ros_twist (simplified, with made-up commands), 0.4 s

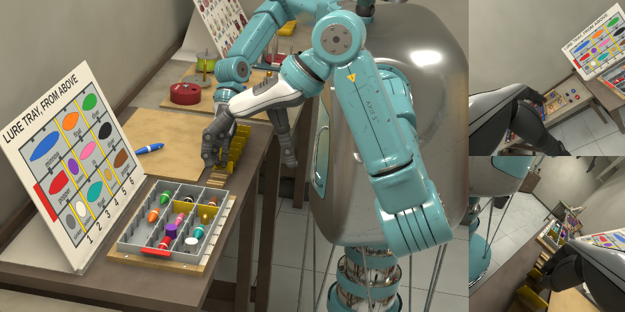R 347 -196 39, 2 8 -100, 22 97 8, 0, tips 15 39 125, 21 53 126, 4 54 126. L 309 475 389, 0 0 -100, -100 0 0, 96, tips 15 12 123, 21 -106 124, 4 -106 125. Base. Camera 352 1483 900, -2 -89 -45, -100 -1 5

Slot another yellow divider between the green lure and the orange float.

right_twist: {linear: {x: 0.000, y: 0.000, z: 0.007}, angular: {x: 0.00, y: 0.00, z: 0.00}}
right_gripper: {position: 0.000}
right_thumb: {thumb_x: 0.001, thumb_y: 0.017, thumb_z: -0.007}
right_index: {index_x: -0.002, index_y: -0.012, index_z: -0.005}
right_middle: {middle_x: 0.000, middle_y: -0.010, middle_z: -0.004}
left_twist: {linear: {x: 0.000, y: 0.000, z: 0.000}, angular: {x: 0.00, y: 0.00, z: 0.00}}
left_gripper: {position: 0.096}
left_thumb: {thumb_x: 0.000, thumb_y: 0.000, thumb_z: 0.000}
left_index: {index_x: 0.000, index_y: 0.000, index_z: 0.000}
left_middle: {middle_x: 0.000, middle_y: 0.000, middle_z: 0.000}
cmd_vel: {linear: {x: 0.000, y: 0.000}, angular: {z: 0.000}}
